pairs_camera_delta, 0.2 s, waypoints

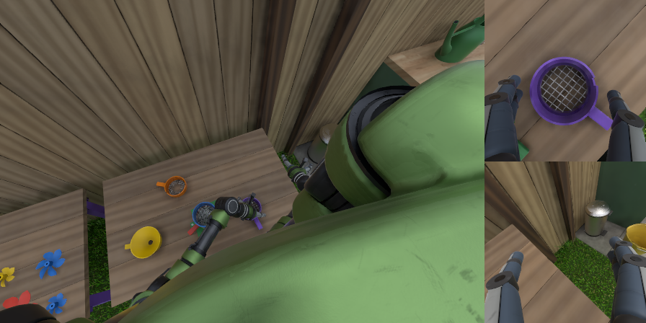R 283 3 960, 25 -42 87, 92 38 -8, 126, tips 0 -75 146, 12 74 147, -12 74 147. L 42 232 926, 19 12 98, 87 45 -22, 126, tips 0 75 146, 12 -74 147, -12 -74 147. Base. Camera 987, 0 -44 -90

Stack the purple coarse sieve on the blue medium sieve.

R: position x=+0 y=+0 z=+0 rotation rx=+0.1 ry=+0.0 rz=+0.0 | L: position x=-1 y=+9 z=+18 thumb thumb_x=+0 thumb_y=-1 thumb_z=+0 index index_x=+0 index_y=+1 index_z=+0 middle middle_x=+0 middle_y=+1 middle_z=+0
